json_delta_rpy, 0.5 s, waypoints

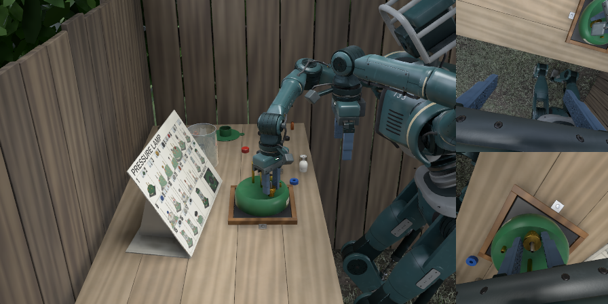R 481 85 98, 0 0 -100, 70 71 0, 32. L 314 273 332, 0 0 -100, 0 -100 0, 110. Base. Camera 536 1389 881, 5 -89 -45, -100 -3 -4

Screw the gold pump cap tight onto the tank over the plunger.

{"right": {"position": {"x": -0.2, "y": 0.3, "z": -0.9}, "rotation": {"roll": 0.1, "pitch": 0.0, "yaw": 16.0}, "grip": 0.21}, "left": {"position": {"x": 0.0, "y": -0.1, "z": 0.5}, "rotation": {"roll": 0.0, "pitch": 0.1, "yaw": 0.0}}, "base": {"forward": 0.2, "left": -0.2, "turn_left": 0.0}}
